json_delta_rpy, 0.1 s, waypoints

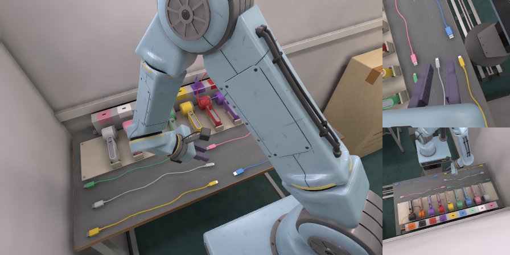R 355 132 121, -12 -71 -70, -98 18 0, 22. Base. Camera 18 260 640, 65 -19 -73, -36 -93 -8

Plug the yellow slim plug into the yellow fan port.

{"arm": {"position": {"x": -32.5, "y": 10.7, "z": -32.2}, "rotation": {"roll": -6.3, "pitch": 1.4, "yaw": 7.4}}, "base": {"forward": 0.0, "left": 0.5, "turn_left": 0.0}}
